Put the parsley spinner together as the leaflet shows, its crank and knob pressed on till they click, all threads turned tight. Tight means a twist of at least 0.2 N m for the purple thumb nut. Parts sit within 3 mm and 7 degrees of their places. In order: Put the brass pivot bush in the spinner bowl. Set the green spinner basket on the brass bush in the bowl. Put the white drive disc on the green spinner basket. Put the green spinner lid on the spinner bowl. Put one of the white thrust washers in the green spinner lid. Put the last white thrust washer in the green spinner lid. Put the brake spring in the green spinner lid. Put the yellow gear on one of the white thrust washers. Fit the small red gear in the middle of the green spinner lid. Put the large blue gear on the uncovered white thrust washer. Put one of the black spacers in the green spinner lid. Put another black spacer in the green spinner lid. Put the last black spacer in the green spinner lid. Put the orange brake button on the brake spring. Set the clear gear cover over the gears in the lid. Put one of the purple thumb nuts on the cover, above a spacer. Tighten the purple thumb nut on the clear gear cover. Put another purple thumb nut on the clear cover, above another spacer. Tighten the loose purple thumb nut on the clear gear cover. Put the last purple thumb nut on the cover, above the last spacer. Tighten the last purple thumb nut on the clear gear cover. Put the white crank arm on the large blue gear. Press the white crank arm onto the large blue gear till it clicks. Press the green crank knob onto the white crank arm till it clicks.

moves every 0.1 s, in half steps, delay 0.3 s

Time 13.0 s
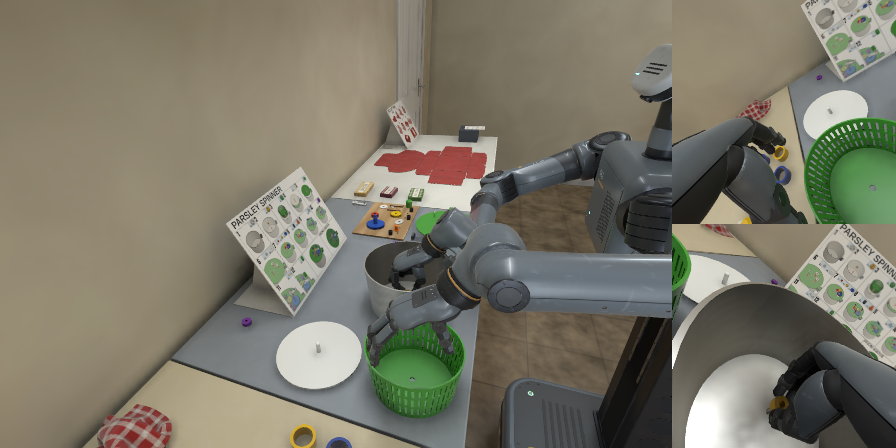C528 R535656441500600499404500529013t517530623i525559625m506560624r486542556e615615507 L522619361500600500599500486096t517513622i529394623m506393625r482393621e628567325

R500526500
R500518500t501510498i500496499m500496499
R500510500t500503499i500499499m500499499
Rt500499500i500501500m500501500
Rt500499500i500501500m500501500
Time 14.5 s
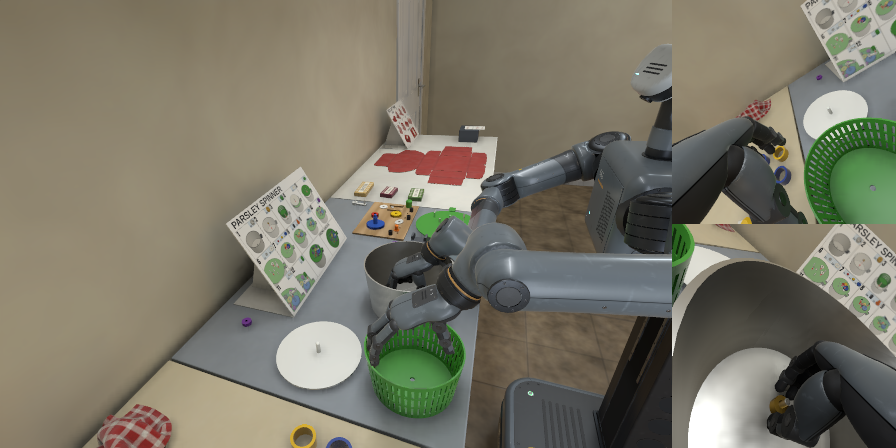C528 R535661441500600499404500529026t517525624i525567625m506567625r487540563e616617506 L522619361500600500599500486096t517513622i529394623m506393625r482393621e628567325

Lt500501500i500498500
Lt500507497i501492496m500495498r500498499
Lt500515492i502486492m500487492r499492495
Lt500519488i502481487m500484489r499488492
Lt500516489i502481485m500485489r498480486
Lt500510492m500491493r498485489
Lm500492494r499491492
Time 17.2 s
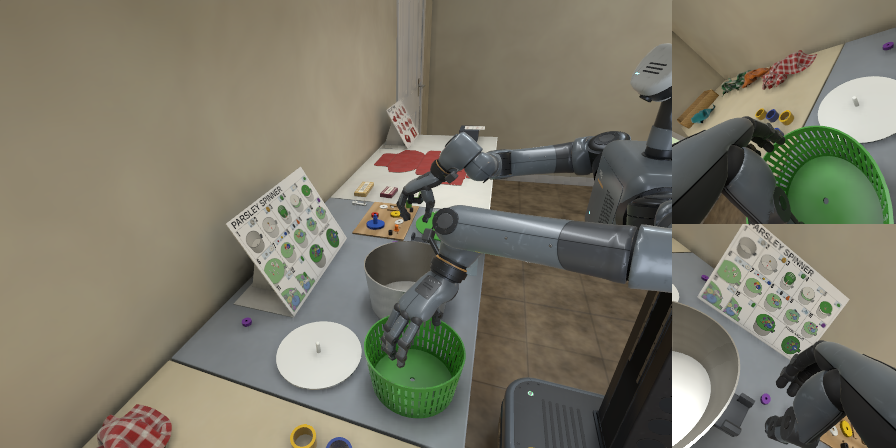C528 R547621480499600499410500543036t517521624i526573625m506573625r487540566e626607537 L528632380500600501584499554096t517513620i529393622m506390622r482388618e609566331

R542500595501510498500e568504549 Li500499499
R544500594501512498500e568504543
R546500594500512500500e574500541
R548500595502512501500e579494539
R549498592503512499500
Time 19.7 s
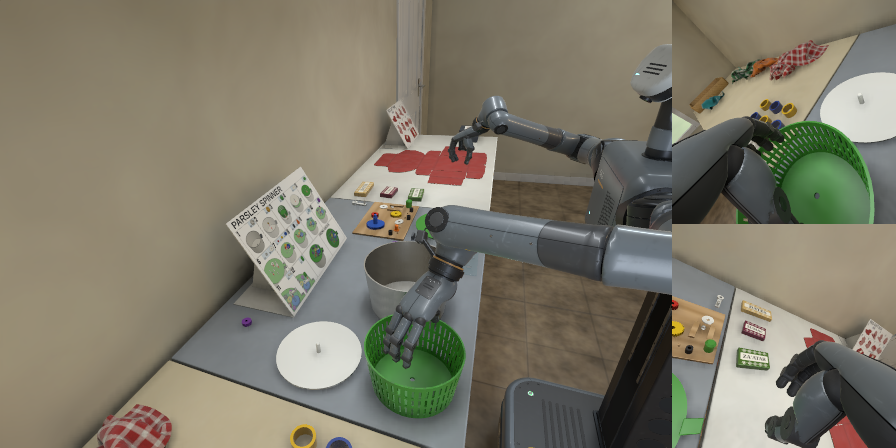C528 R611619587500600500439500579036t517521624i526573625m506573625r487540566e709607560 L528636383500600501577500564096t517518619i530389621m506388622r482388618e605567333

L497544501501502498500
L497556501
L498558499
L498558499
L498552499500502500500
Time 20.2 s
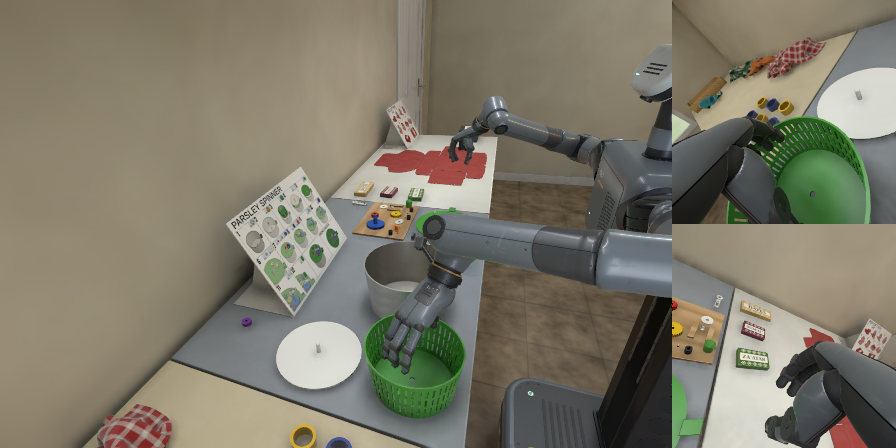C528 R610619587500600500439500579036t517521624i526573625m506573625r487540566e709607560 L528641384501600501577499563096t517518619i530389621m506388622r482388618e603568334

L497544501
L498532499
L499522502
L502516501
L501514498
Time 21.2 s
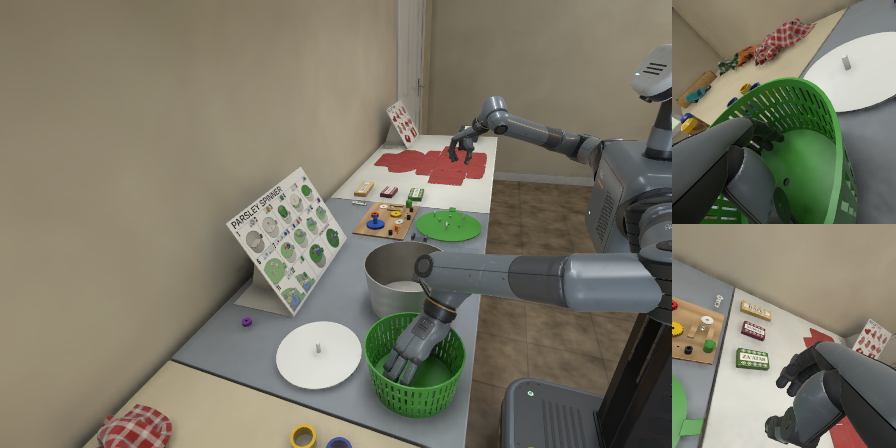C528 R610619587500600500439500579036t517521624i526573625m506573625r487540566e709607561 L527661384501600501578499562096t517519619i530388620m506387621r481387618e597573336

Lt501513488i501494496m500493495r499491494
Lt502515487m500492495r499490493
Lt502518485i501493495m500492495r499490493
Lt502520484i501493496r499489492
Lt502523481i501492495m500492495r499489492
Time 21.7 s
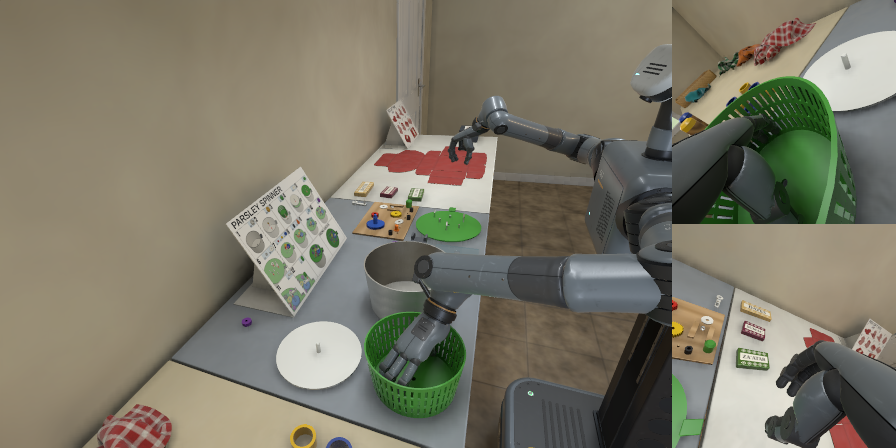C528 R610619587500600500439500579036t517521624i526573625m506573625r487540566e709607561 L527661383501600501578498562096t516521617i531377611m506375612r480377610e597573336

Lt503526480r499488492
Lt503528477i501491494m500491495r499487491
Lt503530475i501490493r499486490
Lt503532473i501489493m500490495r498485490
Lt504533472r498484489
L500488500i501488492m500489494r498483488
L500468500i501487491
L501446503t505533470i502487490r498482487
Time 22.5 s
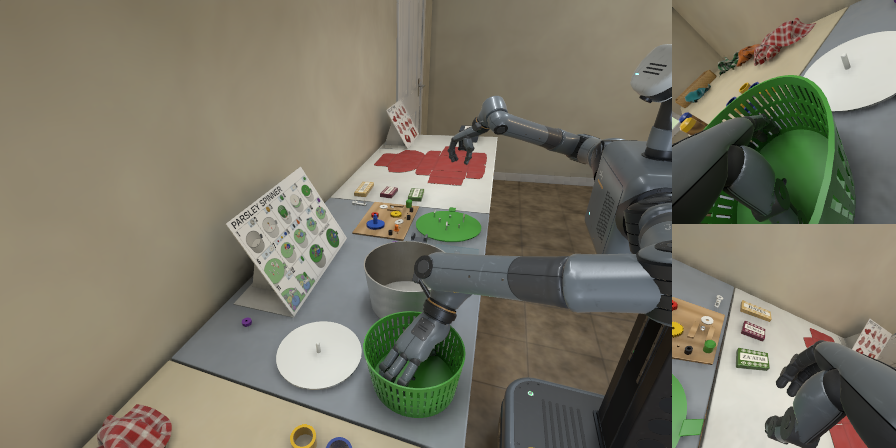C528 R610619587500600500439500579036t517521624i526573625m506573625r487540566e709607561 L527661384501600501578498562096t516520616i531376611m506374611r480377609e597573336

L502432505t505534469m500489493r498482486
L502424510501498498500t505534469i502486489r498481485
L500416511t506535469m500489493r498480485
L501414513500498500500t506535468i502485488r498480484
L502414516m500489493r498479483
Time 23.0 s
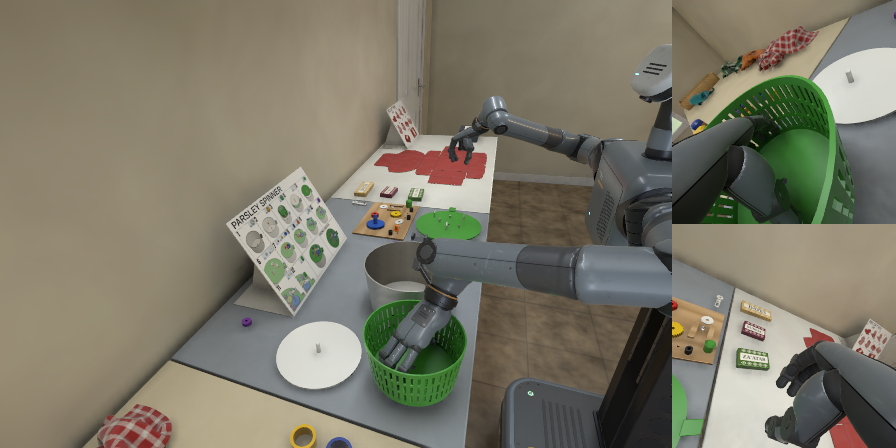C528 R610619587500600500439500579036t517521624i526573625m506573625r487540566e709607561 L527651384501600501578499562096t516520617i531376611m506373611r480376609e600570335

L504418526500498500500t506536467i502485488m500489493r498479482
L506424542500494500500t506536466e479486517
L507440560499492497500t506537465i502485487r498478481e460488531
L507462573498492499500t506537465e448492543
L510484583498490499500t505537464i502484487r497477480
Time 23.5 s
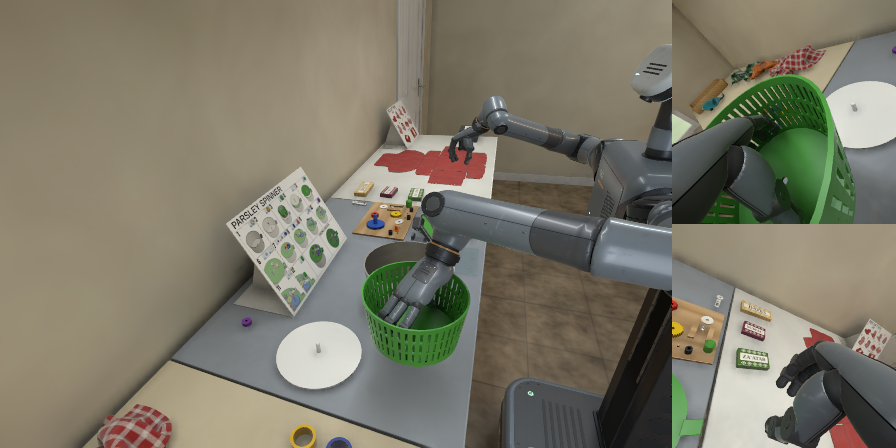C528 R610619587500600500439500579036t517521624i526573625m506573625r487540566e709607561 L528628389501600502577498564096t518519618i531375610m506372610r480375609e602567335

L512498588500490500500t505538463r497476479
L512506588500490500500t505538462i502484487m500490492
L510508587500490500500t505538462r497476478
L510508587501490498500t505539462r497476477
L512510588501488498500t505539462m500490494r497475477
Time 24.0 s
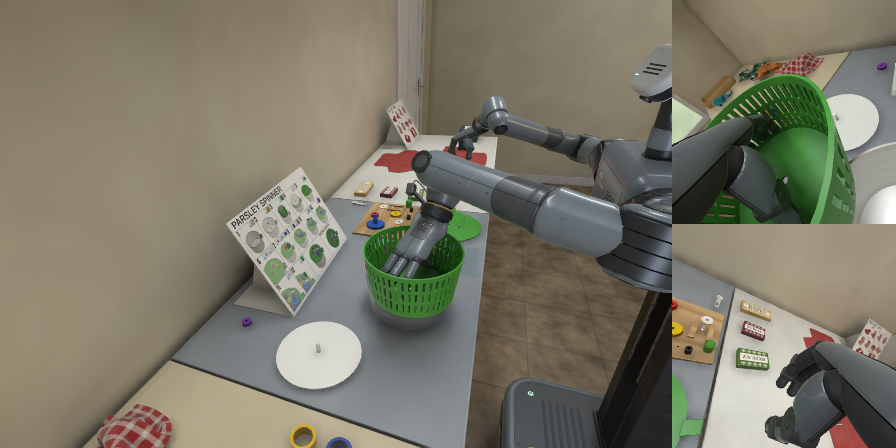C528 R610619587500600500439500579036t517521624i526573625m506573625r487540566e709607561 L530619406501600501571498570096t518518618i531374609m506371610r480375608e588565347

L512510586500490500500t506539461r497475476e464488582
L512508582500490500500t506539461i502484486m500491494e475474581
L510506568500492500500t506539461r497475475e486472572
L508512552500494500500t506539461r497474475e492478558
L504510530t506539461m500492495r497474475e496488533
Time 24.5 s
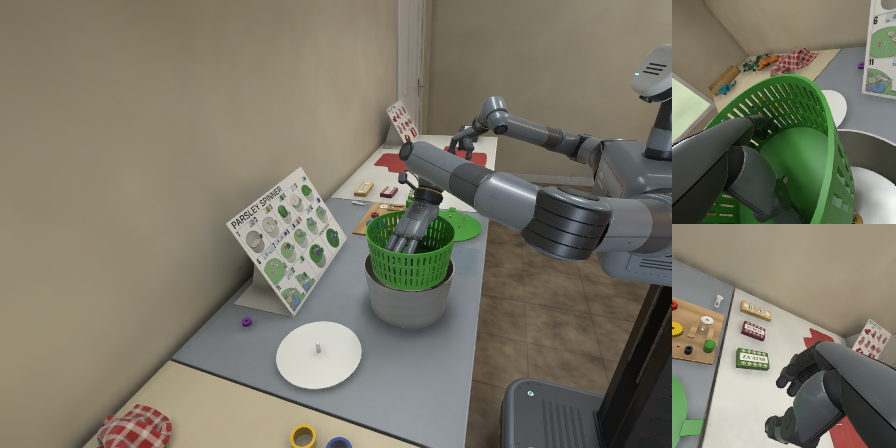C528 R610619587500600500439500579036t517521624i526573625m506573625r487540566e709607561 L533622432502600501563498578096t518518618i531373609m506370609r480374608e575566368

L501504512t506540461i502484487r497474474e498494514
Lt506540461
Lt506540461m500493496
Lt505540460r497474474
Lt506540461m500494497
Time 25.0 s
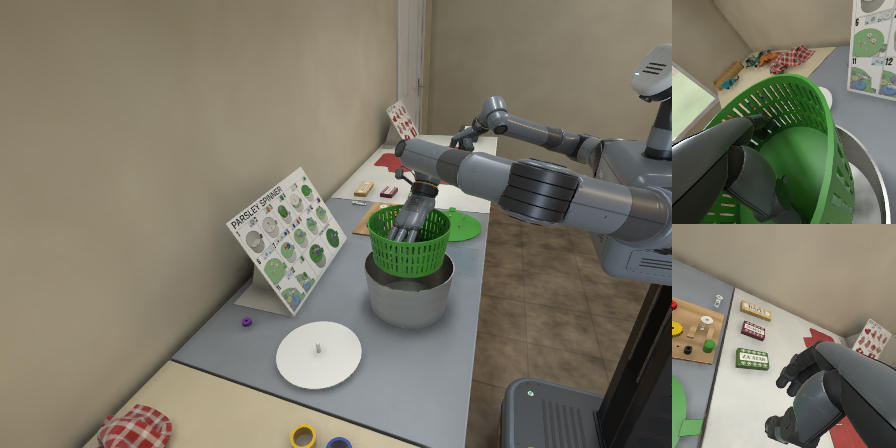C528 R610619587500600500439500579036t517521624i526573625m506573625r487540566e709607560 L535624445502600501559498581096t519517619i532373608m506370609r480374607e572561381

L500502500500498500500t506540461
L500512496t506540461m500495497
L500524496501500498500t505540460m500496497r497474473
L502536496t505540461i502485486
L501544498t506540461m500496498
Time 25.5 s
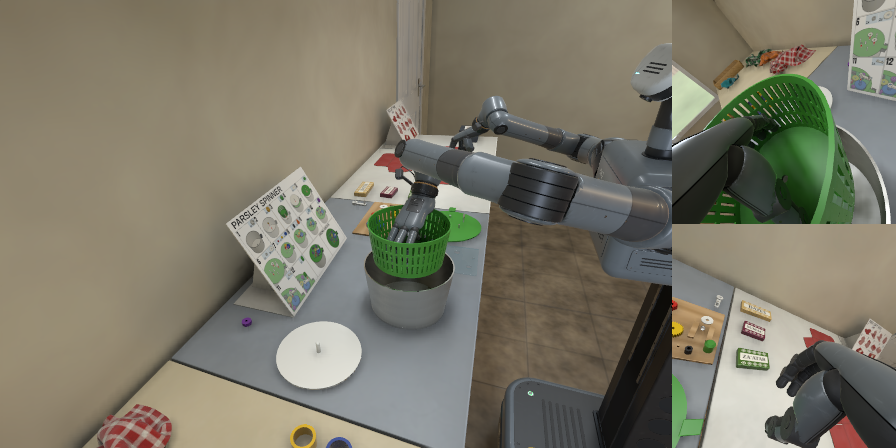C528 R610619587500600500439500579036t517521624i526573625m506573625r487540566e709607560 L535625444502600501558498581096t519517619i532373609m506369609r480373607e572561381

L500554500t506540461m500497498
L500560500t506540461i502485486
L502564501t506540461m500497498
L500558500t506540460
L500548500t506540461m500497499
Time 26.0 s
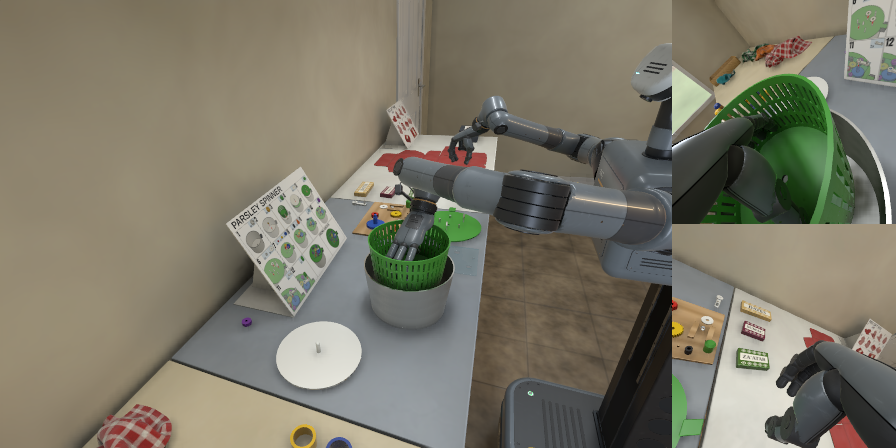C528 R610619587500600500439500579036t517521624i526573625m506573625r487540566e709607560 L535637444503600501559497581096t519517619i532373608m506370609r480374607e571565381

L502536501t506540461m500498499
L500518500t505540461
L501504498t505540461
Lt505540461i502485488
Lt505540461m500499499
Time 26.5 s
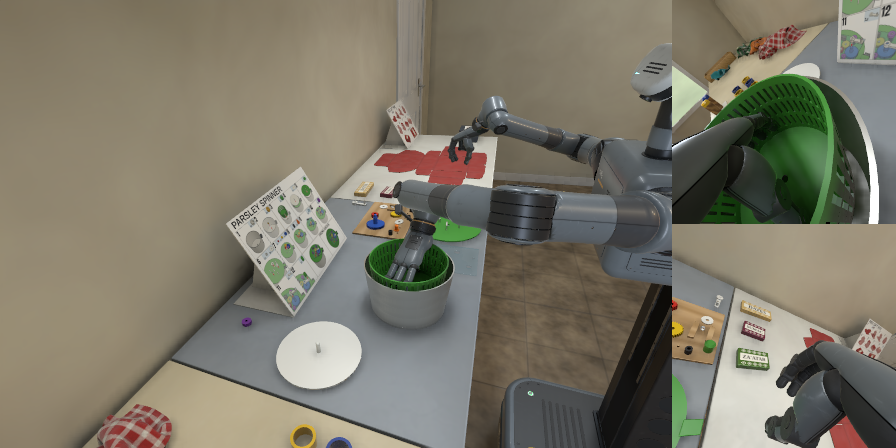C528 R610619587500600500439500579036t517521624i526573625m506573625r487540566e709607560 L535650444503600501559497581096t519517619i532372608m506370609r480374607e569571383

Lt505540461
Lt505540460
L500502500t505540461
L501510503499500502500t505540461m500499500
L501514503t505540461
L501512503t505540461
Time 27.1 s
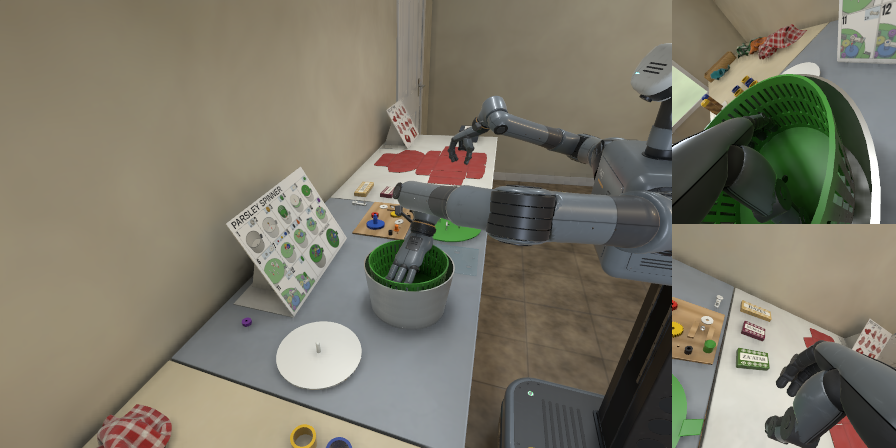C528 R610619587500600500439500579036t517521624i526573625m506573625r487540566e709607560 L535650444503600501559497581096t519517619i532373609m506371609r480374607e569572383

L500510500t505540461
L500508500t505540461m500500499
L500506500t505540461m500500499
Lt505540461m500501500
Lt505540461
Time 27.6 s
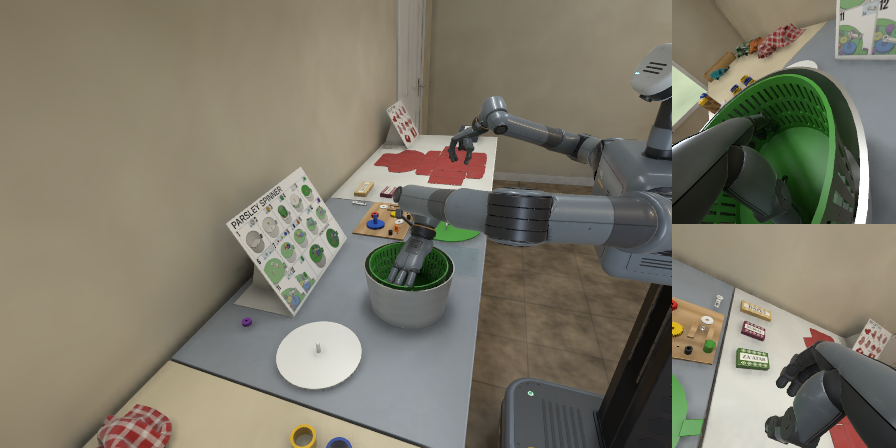C528 R610619587500600500439500579036t517521624i526573625m506573625r487540566e709607560 L535653444502600501559498581096t519517619i532373609m506370609r480374607e568573384

Lt505540461m500500501
Lt505540461
L500500500t505540461
L500506500t505540461
L500510500t505540461
L500510500t505540461
L500506500t505540461
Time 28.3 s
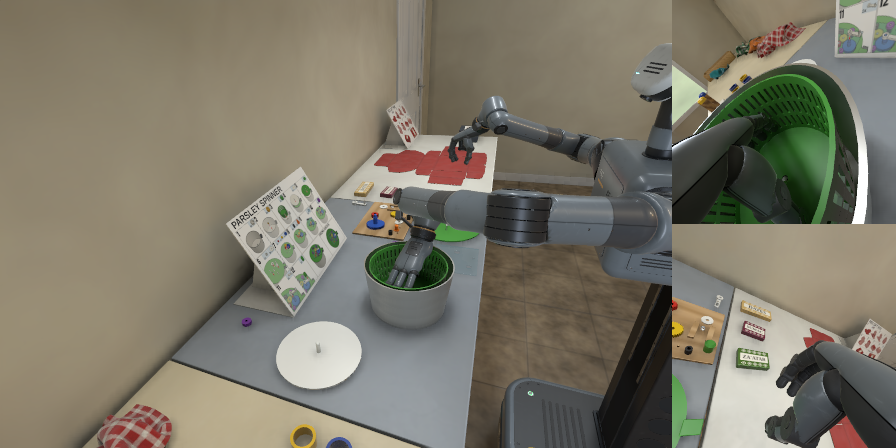C528 R610619587500600500439500579036t517521624i526573625m506573625r487540566e709607560 L535654444502600501559498581096t519517619i532373609m506371610r480374607e568574385

Lt505540461
Lt505540461
L502500501t500521489i500501502m500506505r499495498
Lt499512495i499510508m500512509r501506507
Lt498508497i499512509m500512509r501509508
L501502503500500500500t499505497i499507505m500506504
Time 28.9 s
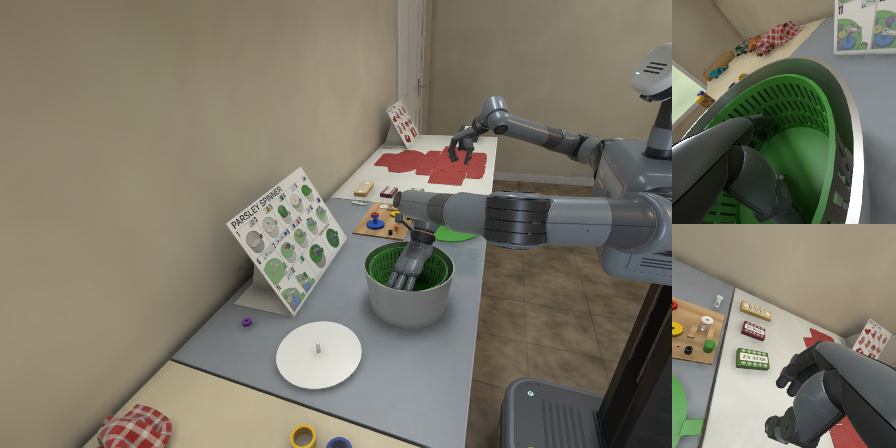C528 R610619587500600500439500579036t517521624i526573625m506573625r487540566e709607560 L535656444502600501559498581096t519517619i532373609m506371610r480374607e568575385

Li499505503m500504502r501507504
L503498503t500503498m500502501
hold
Lt500503498
Lt500500499
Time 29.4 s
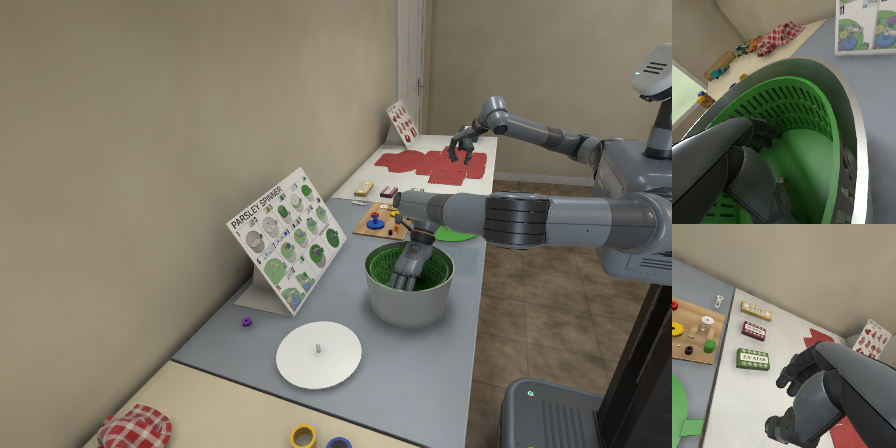C528 R610619587500600500439500579036t517521624i526573625m506573625r487540566e709607560 L535657444501600500558499581096t517521618i530384617m506384619r481383615e568575385

Lt500490504i500508503m500505501
Lt500475507i499516505m500509502
Lt500475506i499514505
Lt500510496i501492497m500495499
hold
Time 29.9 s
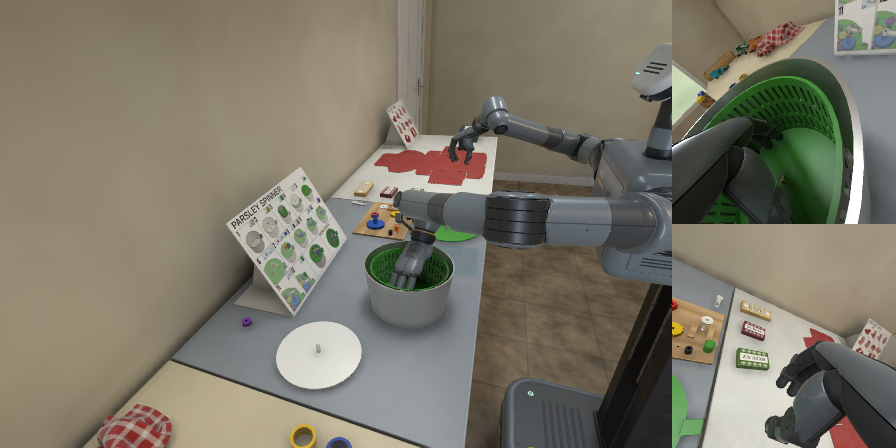C528 R610619587500600500439500579036t517521624i526573625m506573625r487540566e709607560 L535656444502600501558499581096t517521617i530386619m506385620r481385617e568575385

Li501489496
hold
hold
L500482500
L500464500
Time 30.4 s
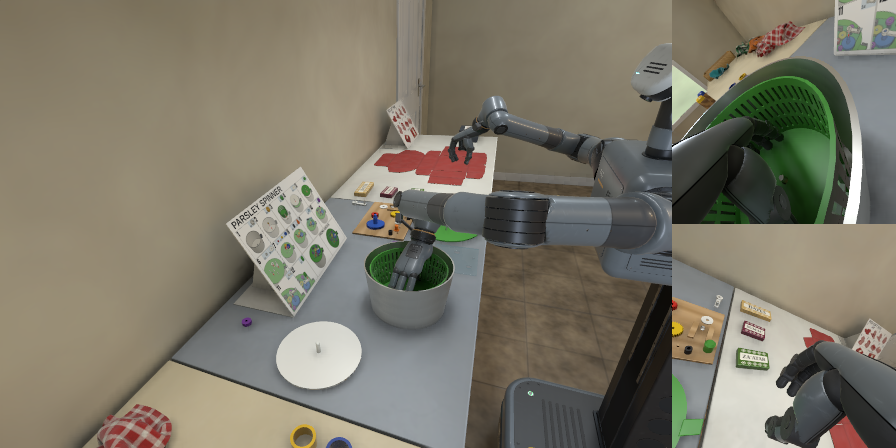C528 R610619587500600500439500579036t517521624i526573625m506573625r487540566e709607560 L535656444502600501558499581096t517517619i530388619m506386621r481385617e568575385

L500458500
L501464498
L501478498
L500494500
hold
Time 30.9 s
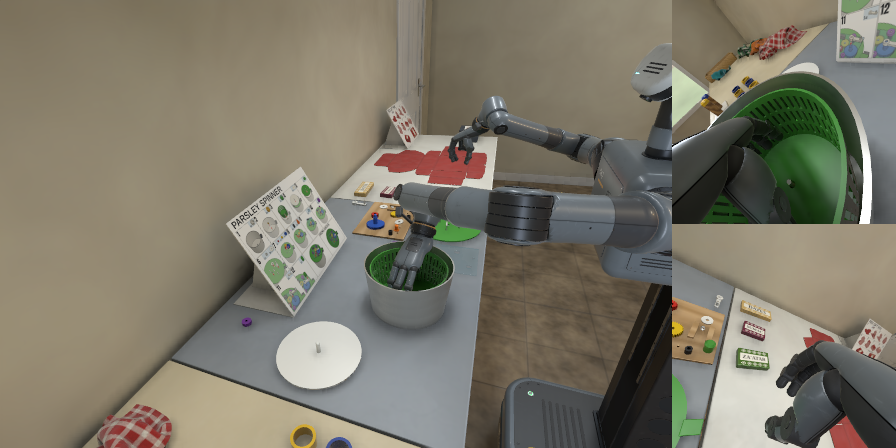C528 R610619587500600500439500579036t517521624i526573625m506573625r487540566e709607560 L535652444501600501559499581096t517521617i530386619m506385620r481385617e569572384

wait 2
Lt500499501i500501501r500501501
Lt500497502i500504502m500502501r502522503
Lt500494504i499506504m500505503r505554493
Lt500493504i499506504m500507504r505567464
Lm500506503r503547449
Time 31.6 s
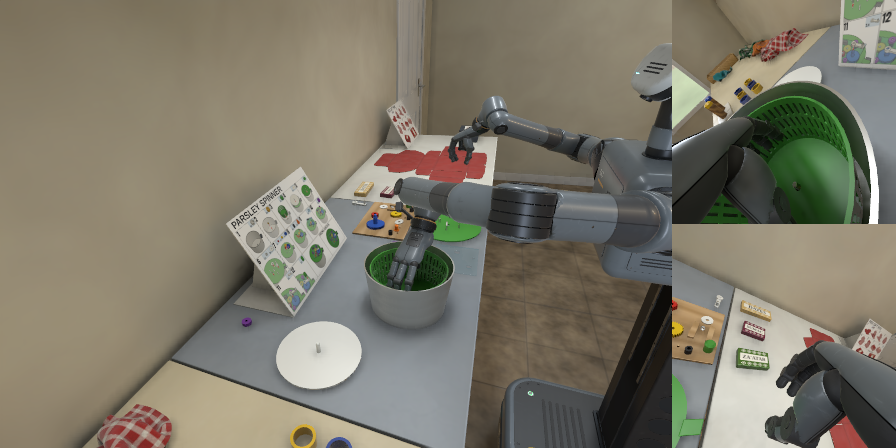C528 R610619587500600500439500579036t517521624i526573625m506573625r487540566e709607560 L535648444502600501558499581096t517521618i530386619m506385620r481386617e569571383

hold
Lr500503483
Lr500500495
Lr500500498
hold
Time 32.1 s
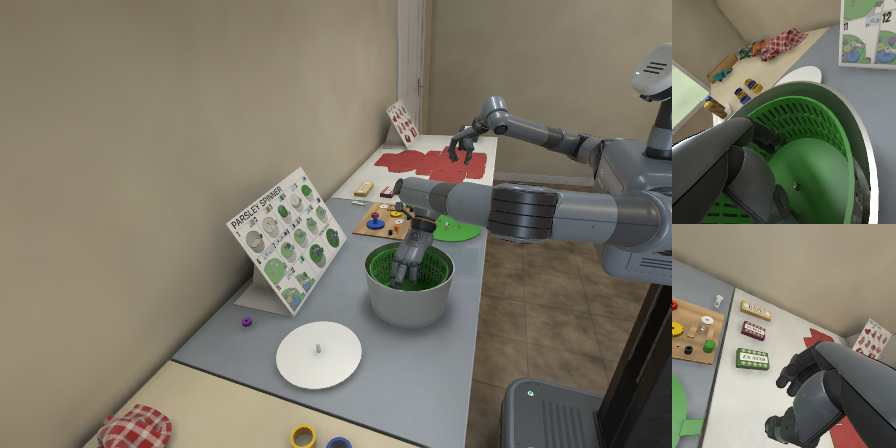C528 R610619587500600500439500579036t517521624i526573625m506573625r487540566e709607560 L535648444502600501558499581096t517513622i529394624m506392624r487459576e569571383

hold
L500478500t500497501i500503501m500503500
L498454499t500492502i499508501m500509500
L493438495t500489501i499511500m500513500
L486434487500502500500t500488501i499509499m500512500
L469426476500506500500t500488500i500505498m500512500
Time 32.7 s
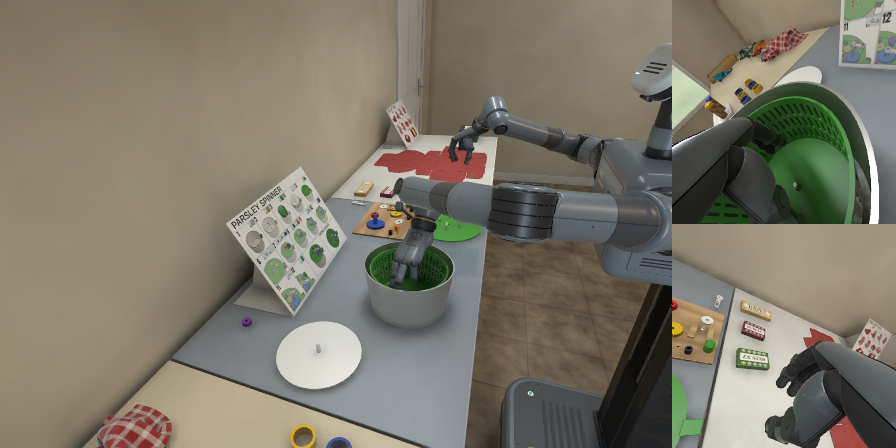C528 R610619587500600500439500579036t517521624i526573625m506573625r487540566e709607560 L535646444502600501558499581096t517512622i529396624m506394624r487460567e569570383

L451426463500510500500t500488500i499506499m500512500
L432446451500514500500t500488500i499511500m500512500
L421470441500516500500t500489500i499513500m500512500
L416490437499516502500t500490500i499512500m500512500
L414502438501516503500t500491500i499512500m500510500
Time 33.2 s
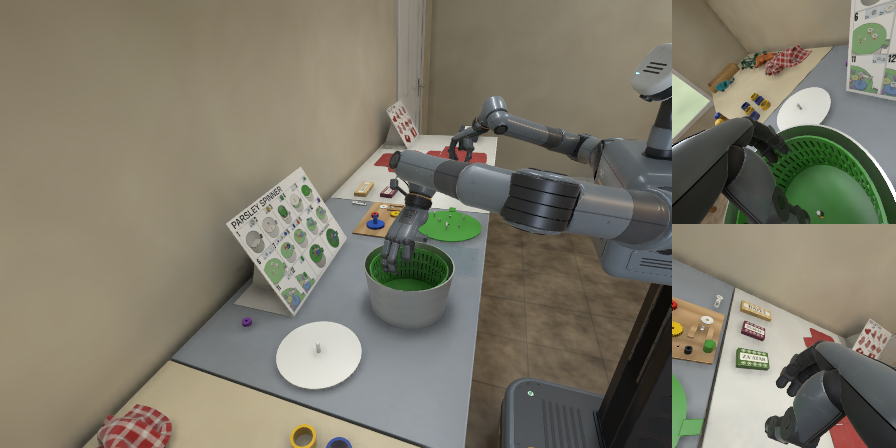C528 R610619587500600500439500579036t517521624i526573625m506573625r487540566e709607560 L530630441501600501561499579069t517496624i528409625m506411624r487460567e573563377

L414512438501516503500t500491500i500505500m500505500e509506474
L416522437501516503500t500498500i500504500m500503500
L421536441501516503500t500497500i500502500
L424552445500514500500t500495499i500505499m500504499r500500499
L428566449500514500500t500498500i500501500m500501500r500501500
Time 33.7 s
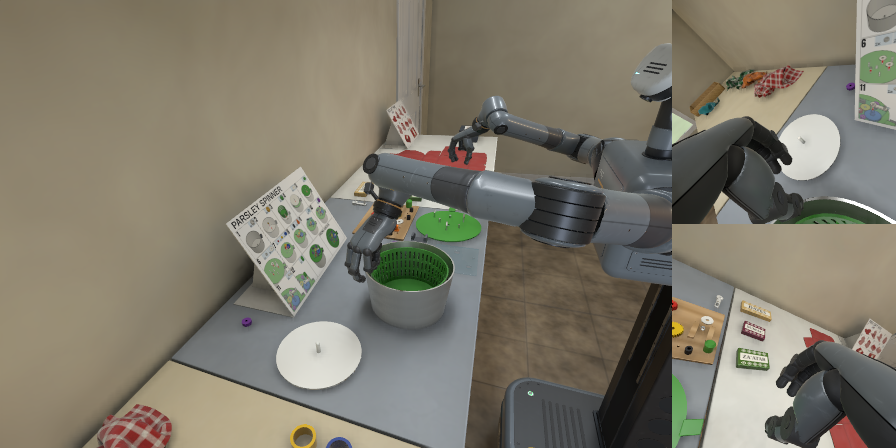C528 R610619587500600500439500579036t517521624i526573625m506573625r487540566e709607560 L508624425501600501572498569035t517480624i526428625m506429624r487460567e575564368

L437576455501512503500m500499500r500501500
L447574461501510503500r500500501
L454564467501510503500r500499500
L463550475501508503500
L475538482
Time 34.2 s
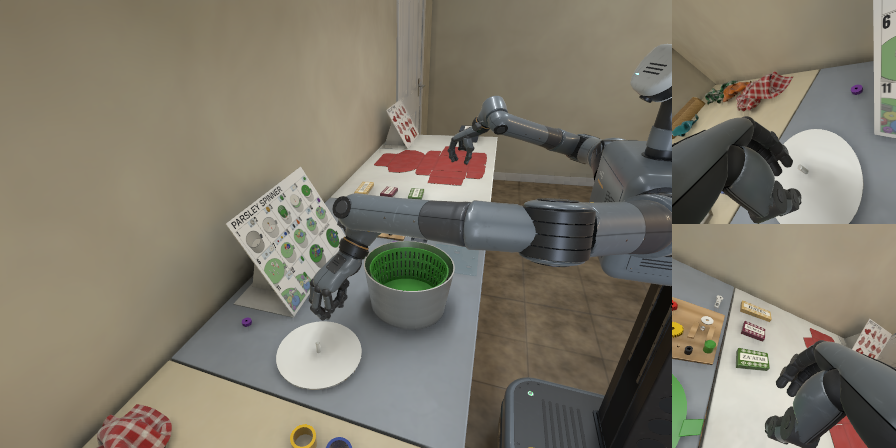C528 R610619587500600500439500579036t517521624i526573625m506573625r487540566e709607560 L486639408502600501582498558027t517475624i525431625m506432624r487460567e573572367

L488522493501502503500
hold
L500500500
L500498500500500500500
L500500500
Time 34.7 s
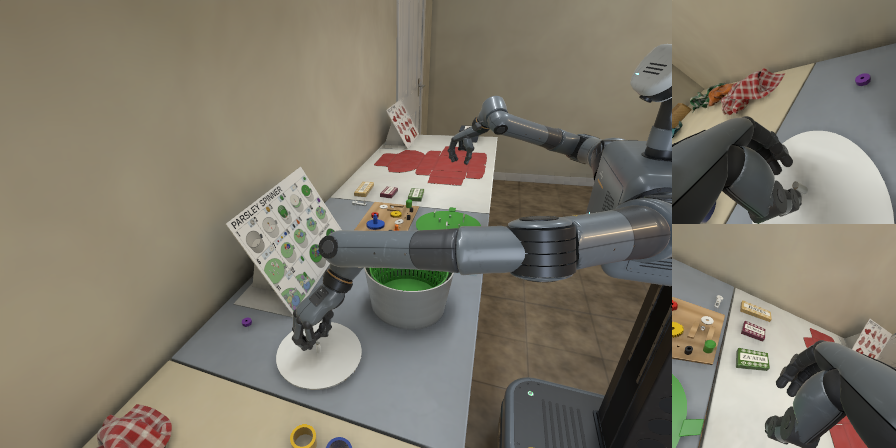C528 R610619587500600500439500579036t517521624i526573625m506573625r487540566e709607560 L477651402501600501585498553028t517476624i526431625m506431624r487459567e571579369

hold
L502502501
L503516503
L503532503
L503532503
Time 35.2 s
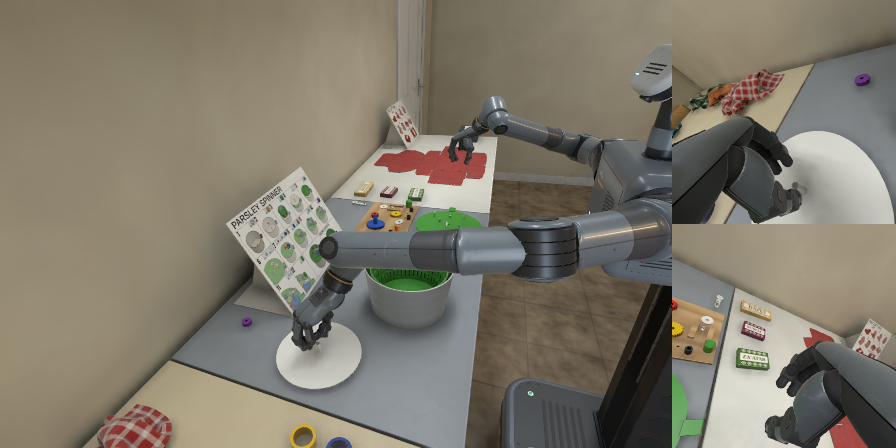C528 R610619587500600500439500579036t517521624i526573625m506573625r487540566e709607560 L477652402501600501585499553028t517476624i526431625m506431624r487459567e571579369

L502524501
L502518501
L502516501
L500510500
hold
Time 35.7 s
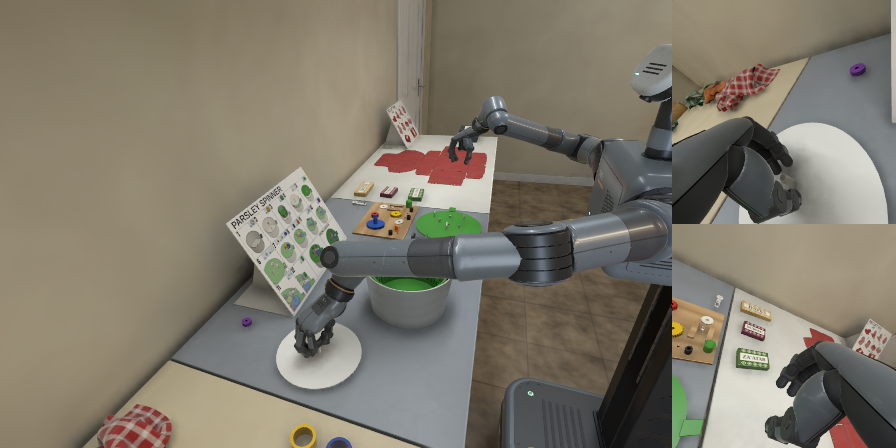C528 R610619587500600500439500579036t517521624i526573625m506573625r487540566e709607560 L477658402501600501585499553028t517476624i526431625m506431624r487459567e571582370

hold
Lt500496500i500503500m500502500
Lt500494500i500505500m500504500
Lm500504500
Lt500495500i500505500m500504500
Lt500495500i500505500m500504500
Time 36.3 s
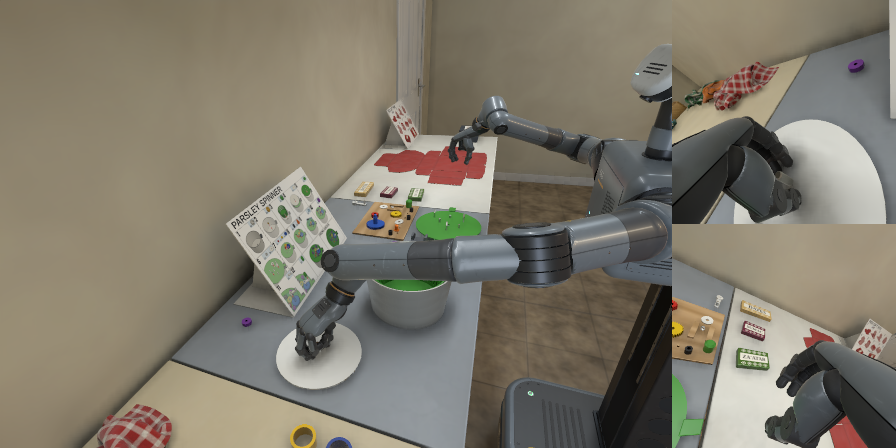C528 R610619587500600500439500579036t517521624i526573625m506573625r487540566e709607560 L477660403501600501585499553027t517475624i525432625m506431624r487459567e570583370

Lt500495500i500505500m500504500
Lt500495500i499505500m500505500
Lt500495500i500505500m500505500
Lt500495500i499506500m500505500
Li499506500m500505500
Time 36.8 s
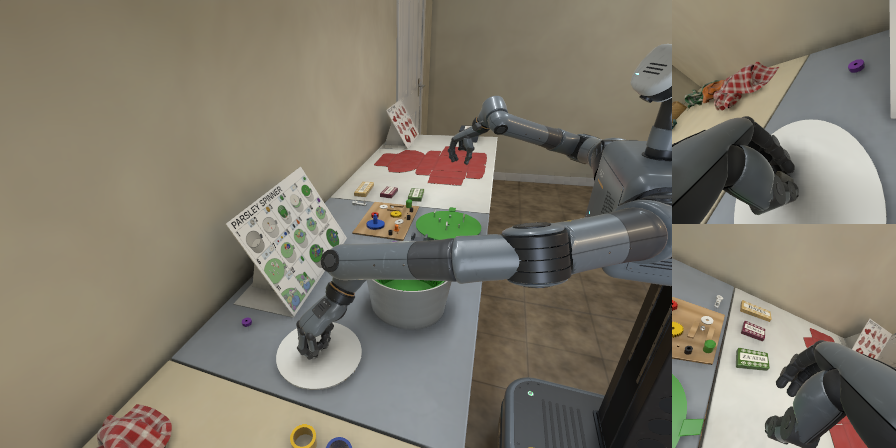C528 R610619587500600500439500579036t517521624i526573625m506573625r487540566e709607560 L477660403501600501585499553012t517467624i525440625m506438624r487459567e570583370

Lt500500499i500501499m500505500
Lt500498499i500502499m500501500
Lt501490497i500505498m500502498r500500499
Lt502485496i499508498m500503498r500500497
Lm500504498
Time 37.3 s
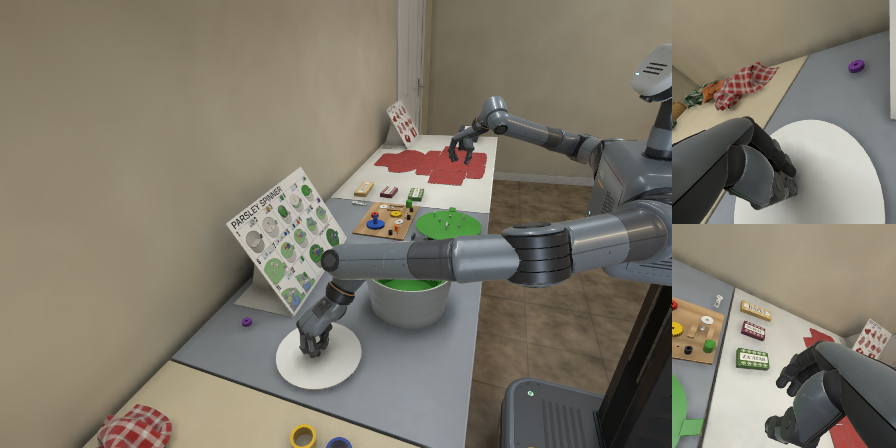C528 R610619587500600500439500579036t517521624i526573625m506573625r487540566e709607560 L477660403501600501585499553003t517464624i524445625m506445625r487459567e570583370

Lr500500497
Lm500506497r500500497
Lr500500497
Lr500500497
L500498500
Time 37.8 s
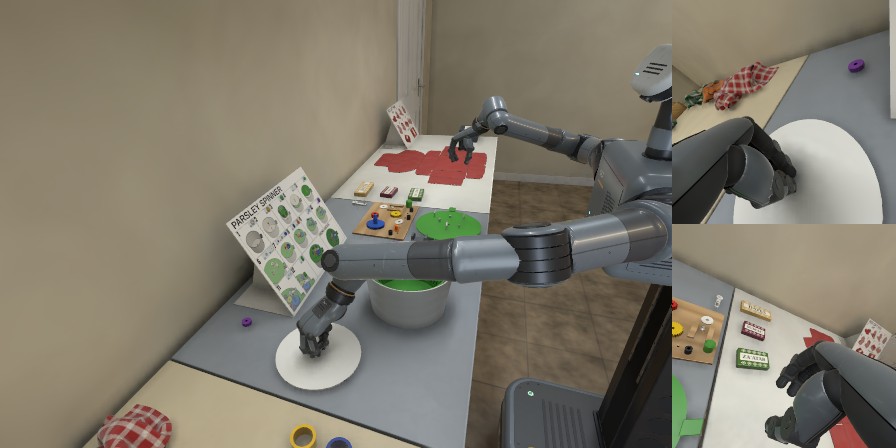C528 R610619587500600500439500579036t517521624i526573625m506573625r487540566e709607560 L477660403501600501585499553000t517461624i524447625m506444624r487459564e570583370

L502480501r500499497
L504456502
L514432508r500499498
L523416517r500499498
L530406522t502486495i499507497m500507497
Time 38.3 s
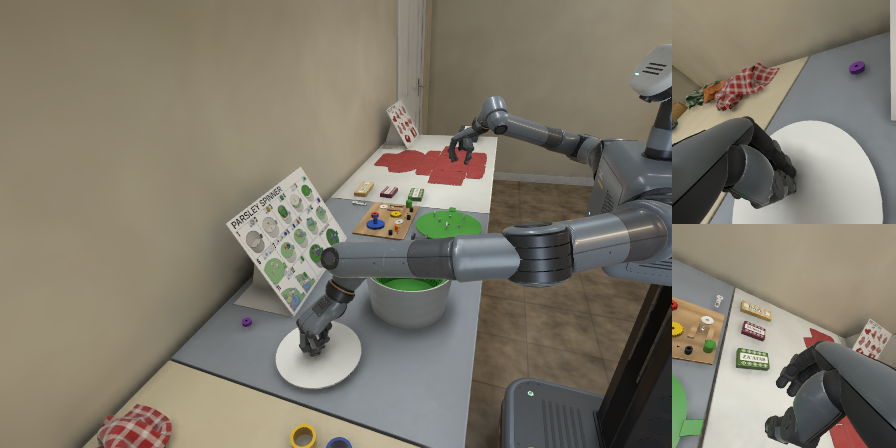C528 R610619587500600500439500579036t517521624i526573625m506573625r487540566e709607560 L478657402501600501585499553000t517461624i524447625m506444624r487459558e571582370

L535402524t502485495i499508497
L541406527t502484494m500508496
L547412532
L560426542
L572444549e516464494
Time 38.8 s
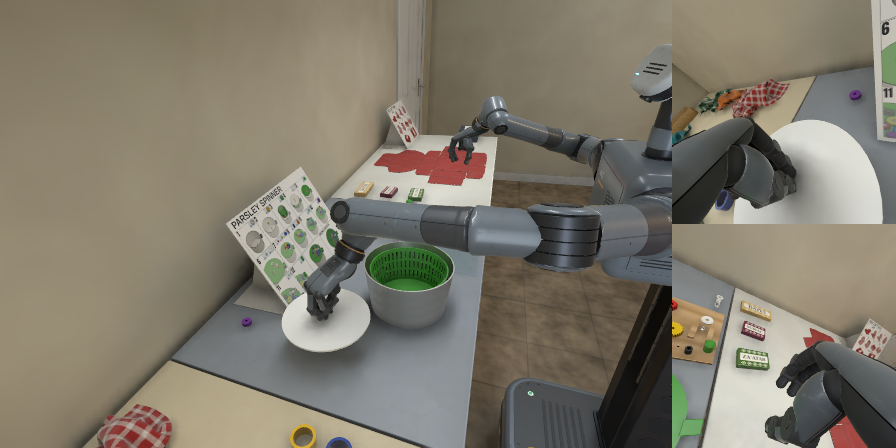C528 R610619587500600500439500579036t517521624i526573625m506573625r487540566e709607561 L484637407500600501585499553000t517461624i524447625m506444624r486458556e574572365

L581468555
L587488560
L589502561
L587506560
L588510563
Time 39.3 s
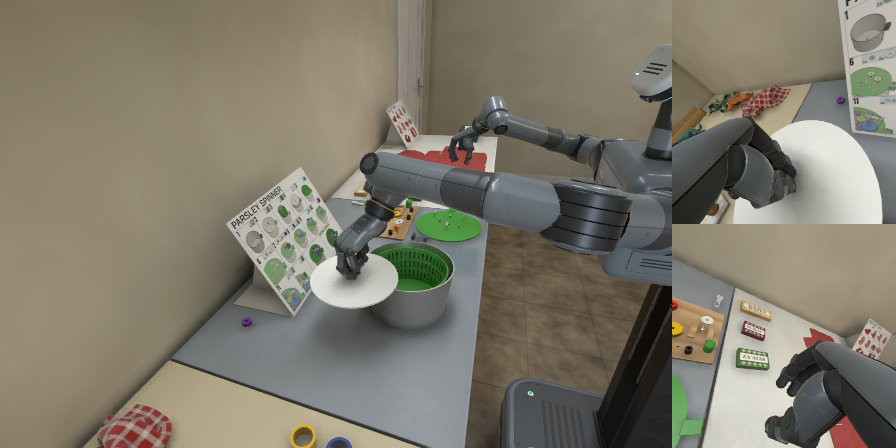C528 R610619587500600500439500579036t517521624i526573625m506573625r487540566e709607561 L503619420500600501585499553000t517460623i524447625m506444625r486458556e579562362

L586510562
L581508555
L569510548
L547518532
L526524516
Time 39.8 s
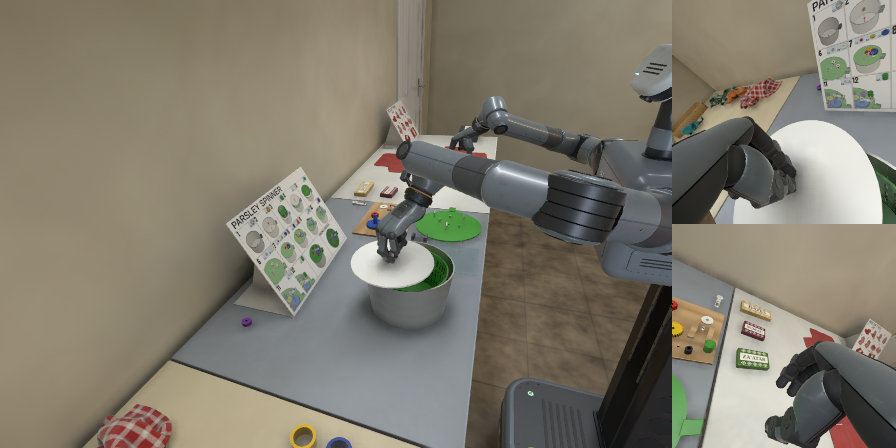C528 R610619587500600500439500579036t517521624i526573625m506573625r487540566e709607561 L526621436500600501585499553000t517460623i524447625m506444625r486458556e578560365

L510518507
hold
L500500500501500498500
hold
L501500498500500500500
